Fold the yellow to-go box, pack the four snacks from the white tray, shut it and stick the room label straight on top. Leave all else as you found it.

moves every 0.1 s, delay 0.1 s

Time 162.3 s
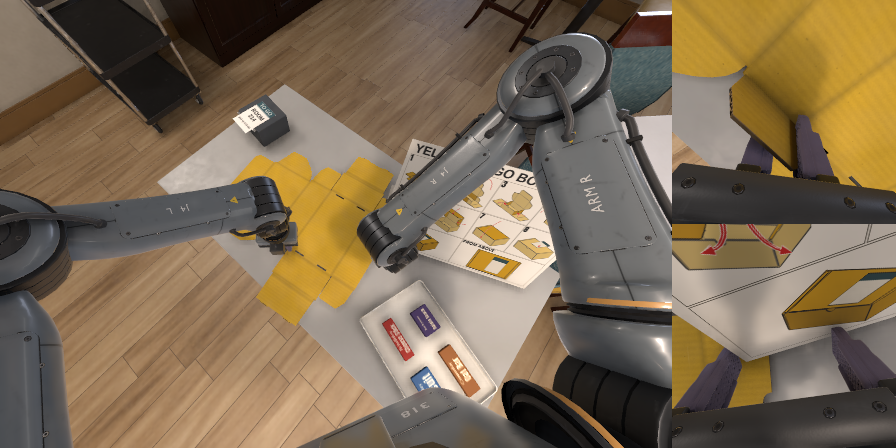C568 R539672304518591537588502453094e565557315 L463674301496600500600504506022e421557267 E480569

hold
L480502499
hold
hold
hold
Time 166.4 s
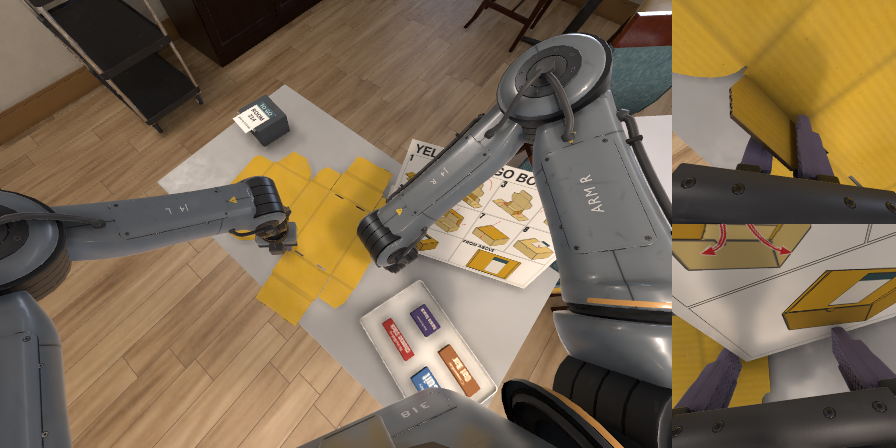C568 R539672304517591537588502453094e565557315 L463674301496600500600504506022e421557266 E480569

hold
hold
hold
L481502499
hold
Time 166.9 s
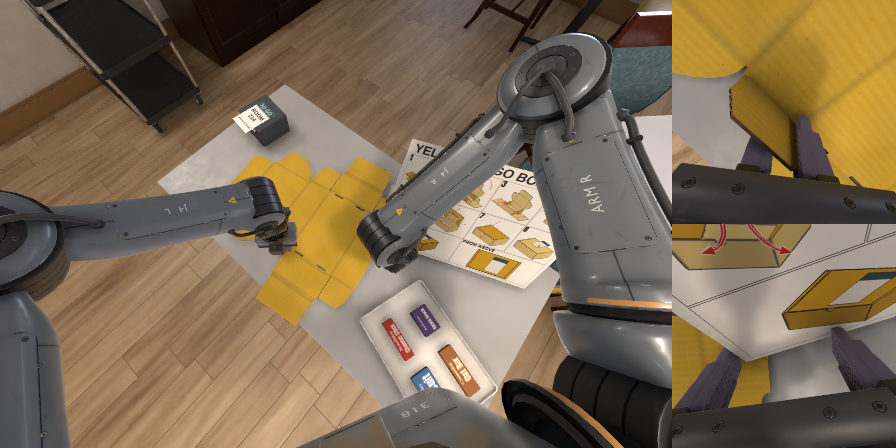C568 R539672304517591537588502453094e565557315 L463674301496600500600504506022e420557266 E480569

hold
hold
hold
hold
hold
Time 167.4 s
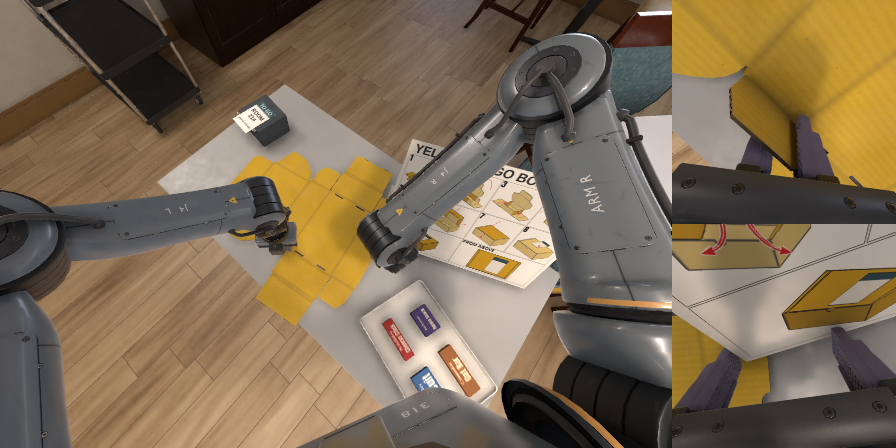C568 R539672304517591537588502453094e565557315 L463674301496600500600504506022e420557266 E480569

hold
hold
hold
hold
L480502499e501503501
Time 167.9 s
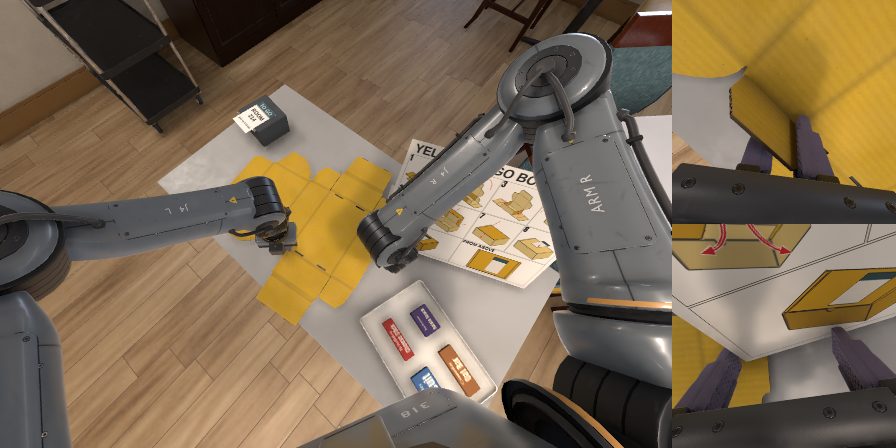C568 R539672304517591537588502453094e565557315 L463674301495600500600504506022e420557266 E480569

Le499503500
hold
hold
Le499502500
hold
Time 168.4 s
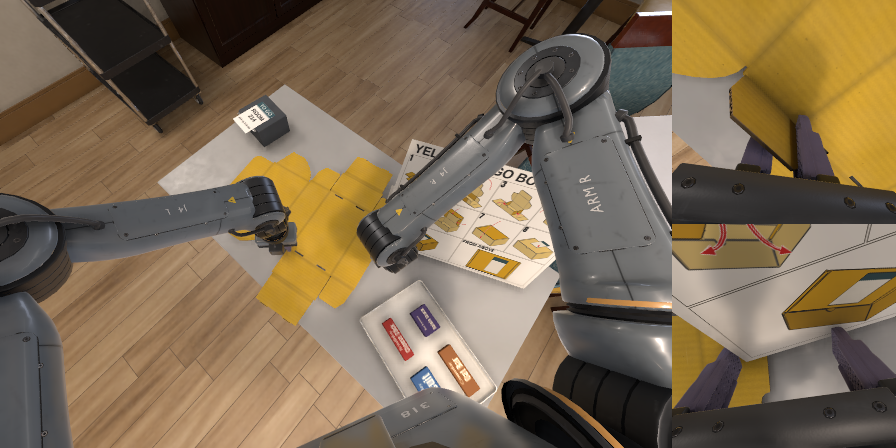C568 R539672304517591537588502453094e564557315 L462674301496600500600504506022e419559266 E480569

hold
hold
hold
hold
hold
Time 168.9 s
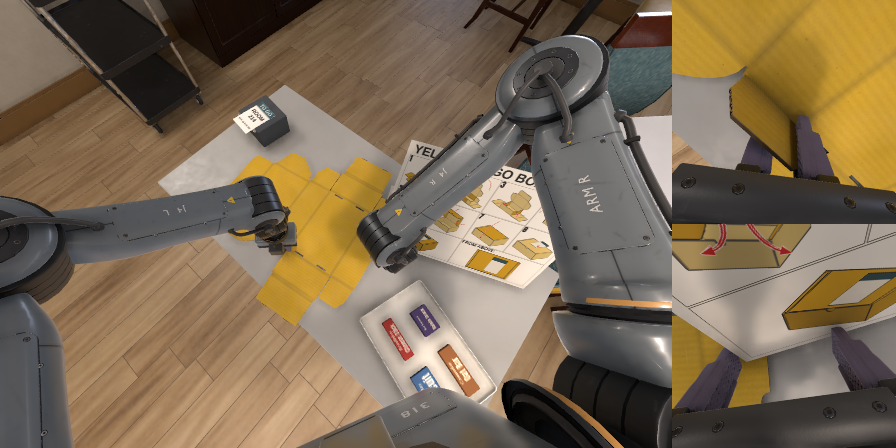C568 R539673304517591537588502453094e564557315 L462675301496600500600504506022e419559266 E480569

hold
hold
hold
hold
hold
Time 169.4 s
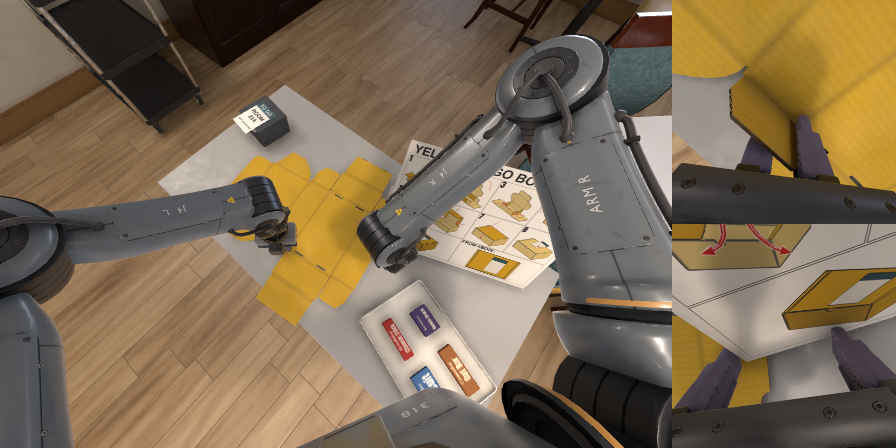C568 R539673304517591537588502453094e564557315 L462675301496600500600504506022e419559266 E480569

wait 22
L480502499
hold
hold
hold
hold
hold
hold
hold
hold
hold
hold
hold
hold
hold
